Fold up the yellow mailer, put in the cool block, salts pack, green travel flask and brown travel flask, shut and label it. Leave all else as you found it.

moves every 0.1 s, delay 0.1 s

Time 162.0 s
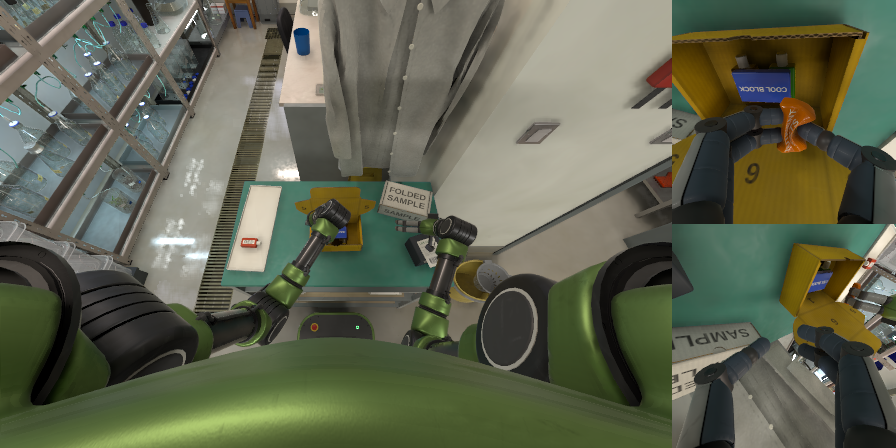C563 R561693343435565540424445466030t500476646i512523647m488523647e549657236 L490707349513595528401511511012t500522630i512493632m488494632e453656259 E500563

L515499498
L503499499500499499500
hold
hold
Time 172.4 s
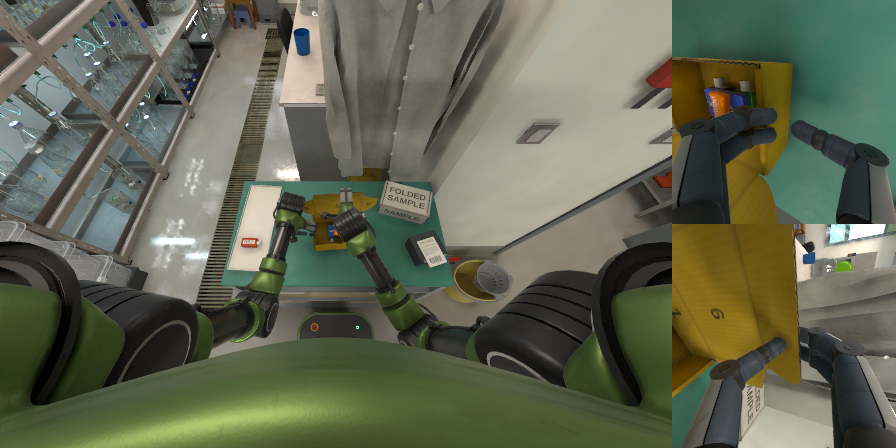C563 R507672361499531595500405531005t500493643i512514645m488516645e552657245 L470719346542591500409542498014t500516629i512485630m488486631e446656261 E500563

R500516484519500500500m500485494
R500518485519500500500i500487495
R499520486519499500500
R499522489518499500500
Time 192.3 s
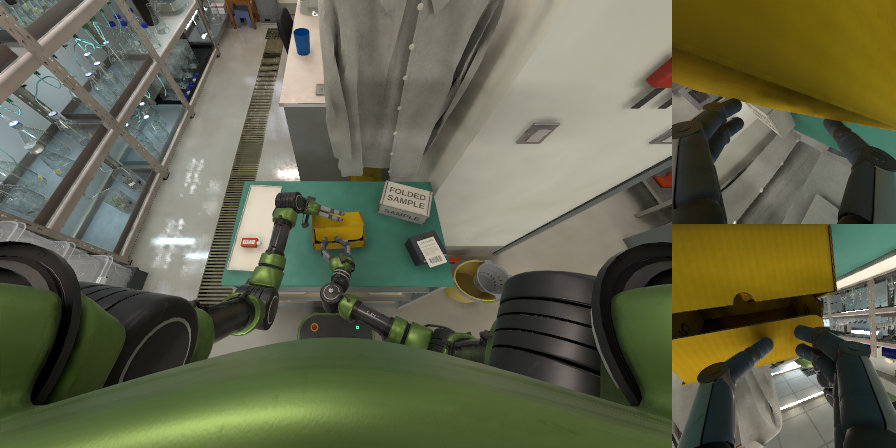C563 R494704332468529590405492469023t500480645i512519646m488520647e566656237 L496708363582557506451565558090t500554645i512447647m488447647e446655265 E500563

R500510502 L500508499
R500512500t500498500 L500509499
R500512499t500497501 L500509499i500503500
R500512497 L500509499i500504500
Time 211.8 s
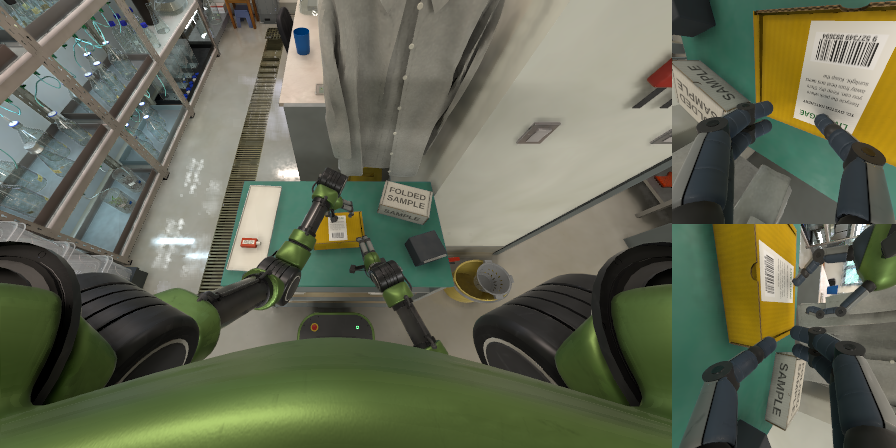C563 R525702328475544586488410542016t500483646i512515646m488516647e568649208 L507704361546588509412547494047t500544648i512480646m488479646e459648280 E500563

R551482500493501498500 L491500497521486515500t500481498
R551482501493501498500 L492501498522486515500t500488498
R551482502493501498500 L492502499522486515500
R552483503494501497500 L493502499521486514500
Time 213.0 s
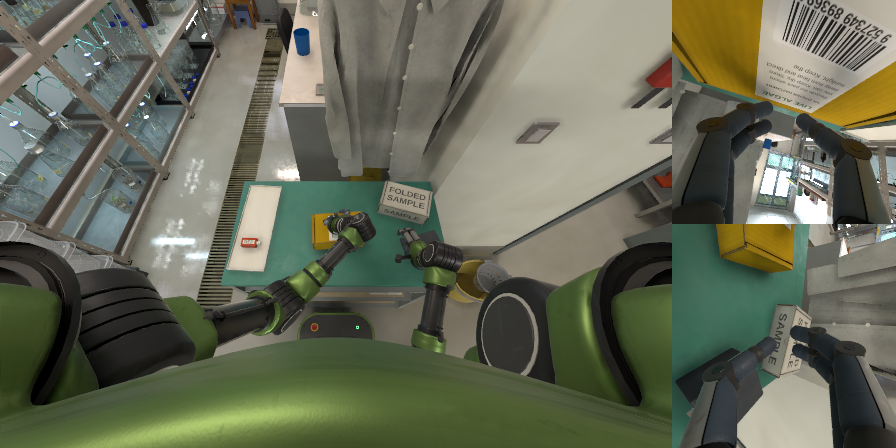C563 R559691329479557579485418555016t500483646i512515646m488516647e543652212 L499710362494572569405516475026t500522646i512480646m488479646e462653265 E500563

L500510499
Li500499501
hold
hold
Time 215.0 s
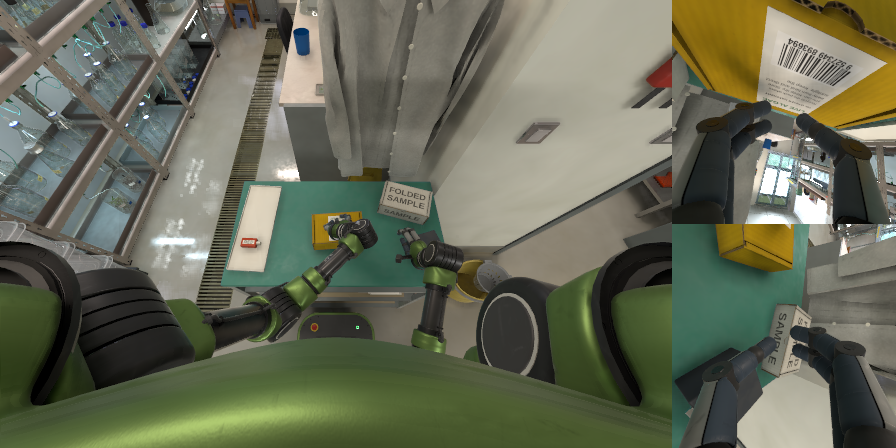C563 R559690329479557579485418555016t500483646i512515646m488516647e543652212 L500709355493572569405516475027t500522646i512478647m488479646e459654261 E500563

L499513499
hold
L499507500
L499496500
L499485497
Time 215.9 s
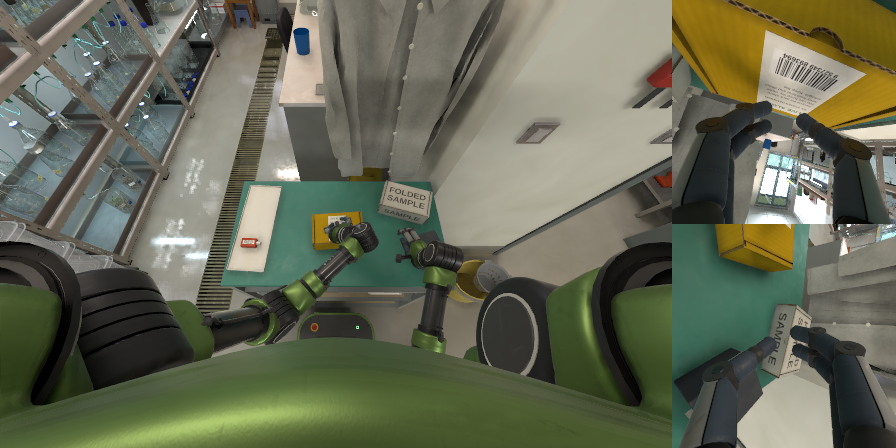C563 R559691329479557579485418555016t500483646i512515646m488516647e543652212 L500708351494572569405516475026t500522646i512479647m488479646e458655258 E500563

L499520496
L499513500
hold
L499507500
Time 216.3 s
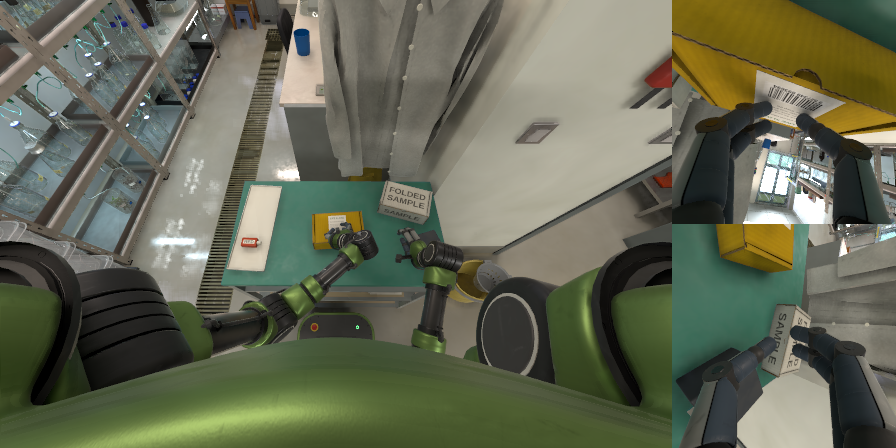C563 R559690330479557579485418555016t500483646i512515646m488516647e544652213 L500712348493571570405516475026t500522645i512479646m488479646e457655258 E500563

L499496500
L500485499
L501483488
L502490476
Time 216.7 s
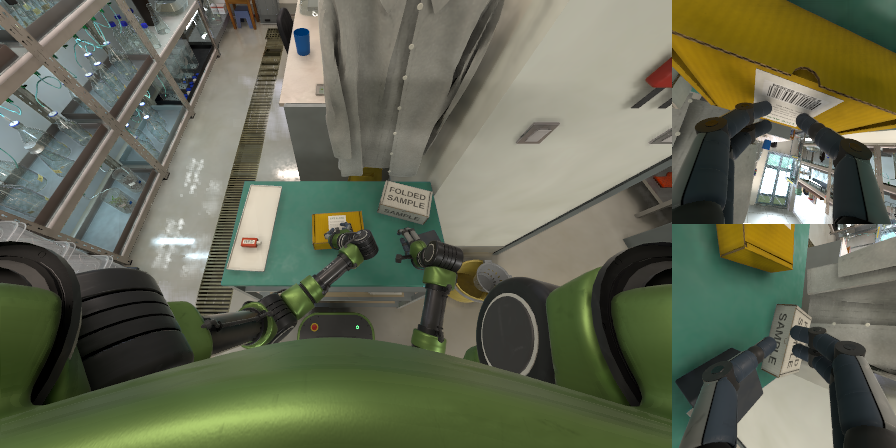C563 R559691329479557579485418555016t500483646i512515646m488516647e544652212 L500711348493572569405516475026t500522646i512479647m488479646e457655257 E500563

L500508476
L500519486
L499520495
L500513499
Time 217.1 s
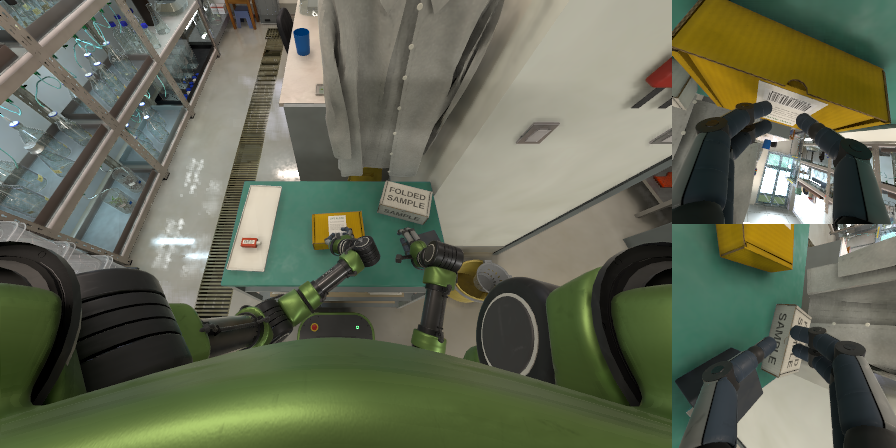C563 R559690329479557579485418555016t500483646i512515646m488516647e544652213 L501711341493572569405516475026t500522646i512479647m488479646e455656254 E500563

hold
hold
L499509500
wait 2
Rt500492500i500509501m500508500 L499501499t500508500i500492501m500493500
Rt500484500i500517501m500516500 L499491499t500509500i500491501
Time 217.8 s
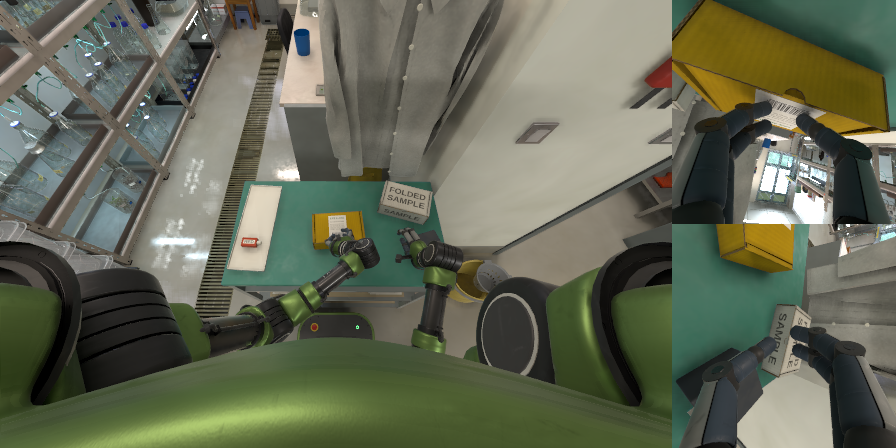C563 R559691330479557579485418555016t500483646i512515646m488516647e544652213 L501712342493571570405516475026t500522645i512479646m488479646e455656255 E500563

Rt500480499i500521500m500521499 L499479500t500510500i500490501m500494500
Rt500485500 L496468501499501499500t500505500i500496500
Rm500509500 L479468500498506497500t500500501i500500499
Rt500497500 L459472499496512494500t500498500i500502500
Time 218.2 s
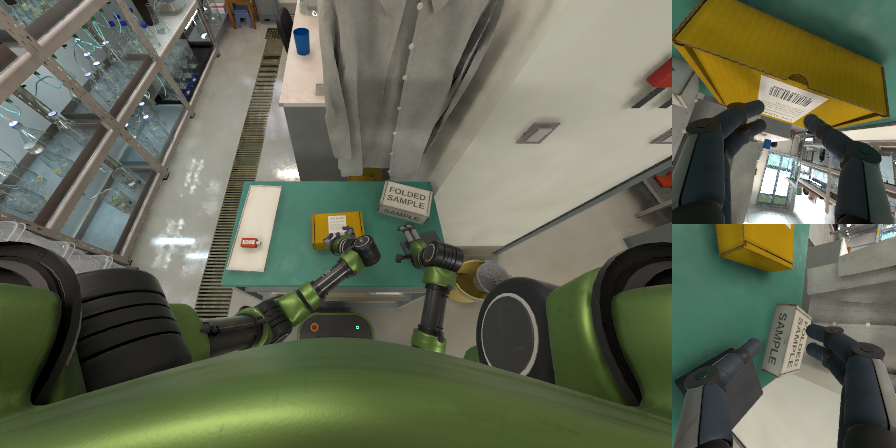C563 R559691329479557579485418555054t500464645i512535647m488535647e543652212 L500707341494572569404516475043t500531645i512470647m488473647e454656253 E500563

Rm500501500 L445475498494517492500t500498500
L441476499494518491500
L441476499494518491500
L442477499494518491500
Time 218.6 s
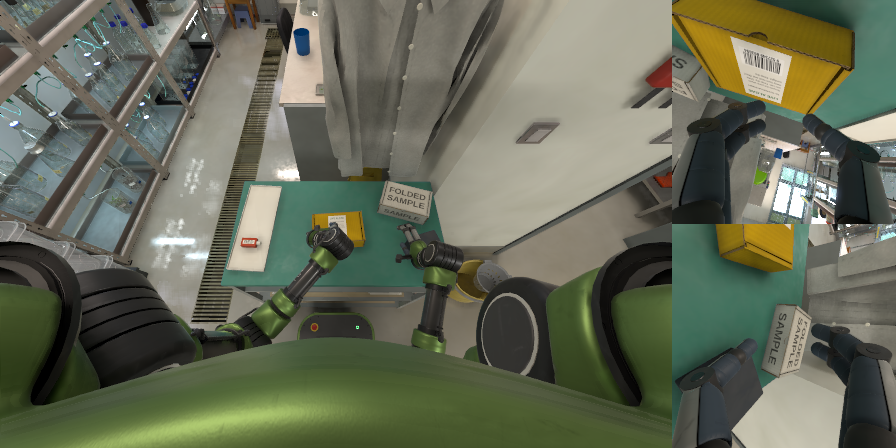C563 R559690329479557579485418555060t500461646i512538647m488538647e544652213 L485697341513577563403523491041t500530645i512472647m488472647e440657241 E500563

L443477500494518491500
L446478500495517492500
L462484500497512495500
L481492499
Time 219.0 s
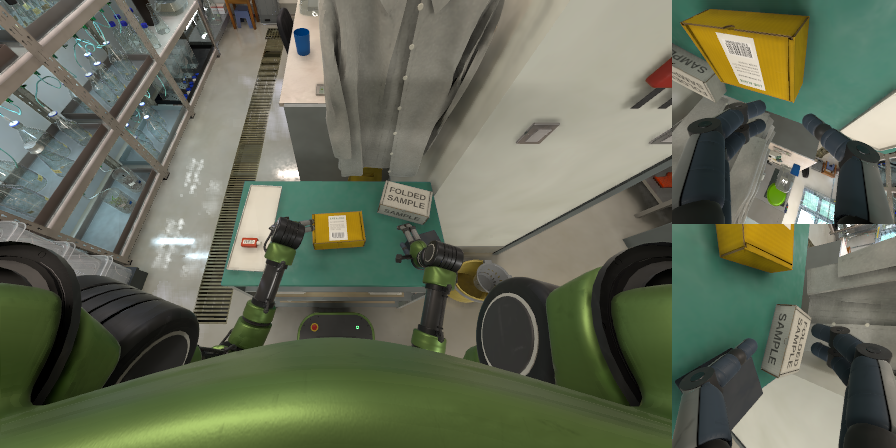C563 R559690329479557579485418555060t500461646i512538647m488538647e544652213 L465689341535578551407535510040t500529645i512472647m488472647e439656230 E500563

hold
hold
hold
hold
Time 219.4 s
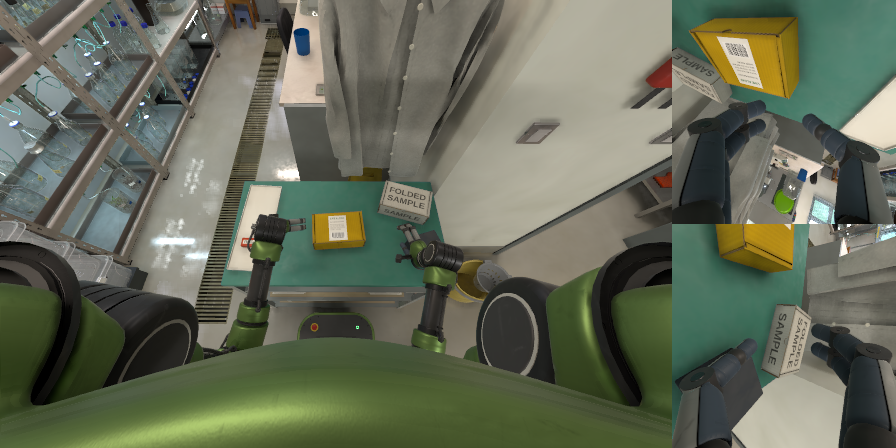C563 R559691329479557579485418555060t500461646i512538647m488538646e544652213 L460687341539578548408537515040t500529645i512472647m488472647e440656229 E500563

hold
R500500498 L500501499
hold
R500499498
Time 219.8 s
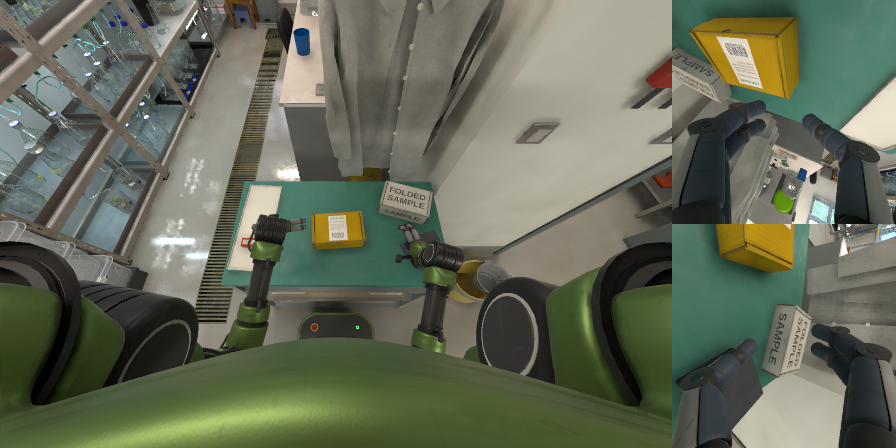C563 R559691329479557579485418555060t500461646i512538647m488538646e544652213 L460688341539578549408537514040t500529645i512472647m488472647e440656229 E500563

hold
hold
hold
hold
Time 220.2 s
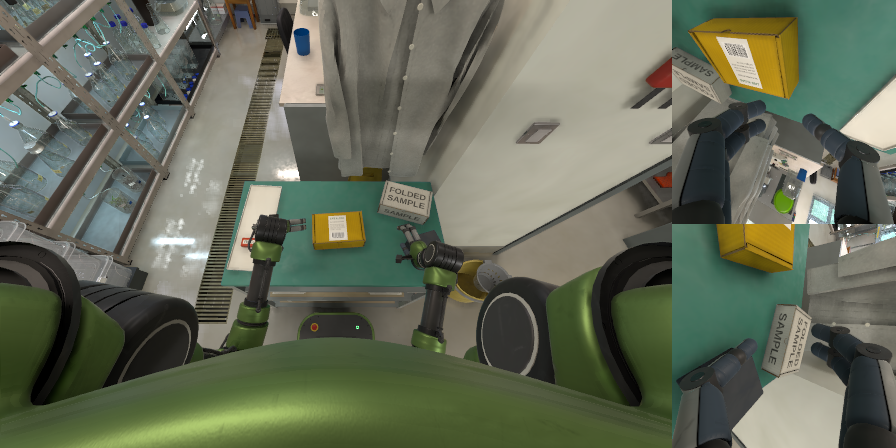C563 R559690329479557579485418555060t500461646i512538647m488538646e544651212 L460688341539578549408537514040t500529645i512472647m488472647e440656229 E500563

hold
hold
hold
hold
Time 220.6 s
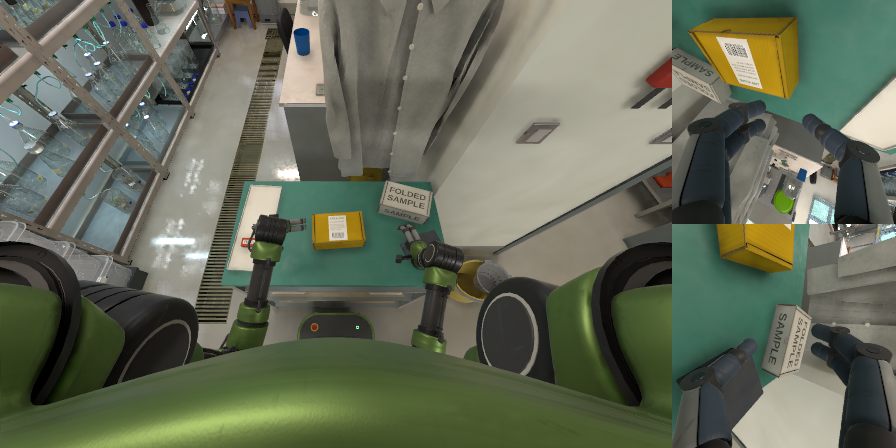C563 R559690329479557579485418555060t500461646i512538647m488538646e544651212 L460688341539578549408536514040t500529645i512472647m488472647e440656229 E500563

done
